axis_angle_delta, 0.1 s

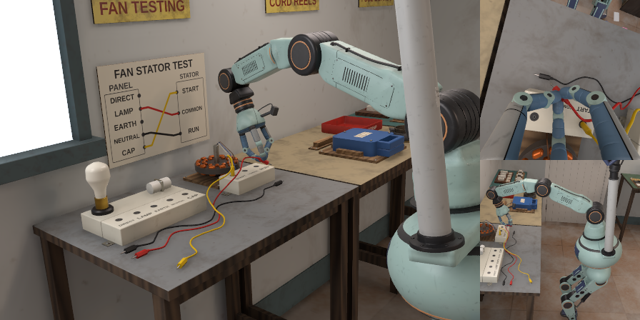R 544 -110 91, -43 4 -90, 24 97 -8, 1, tips 0 -6 141, 10 2 143, -10 2 143. Base. Camera -407 1021 517, 65 -71 -28, -74 -67 -5

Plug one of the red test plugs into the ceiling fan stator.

position: 0.9 0.3 0.4; rotation: 0.96 -0.24 -0.16 9.1; gripper: 0.2; thumb: 0.0 0.8 -0.5; index: -2.0 -0.8 -1.4; middle: 2.0 -0.8 -1.3
base: 0.0 0.0 0.0
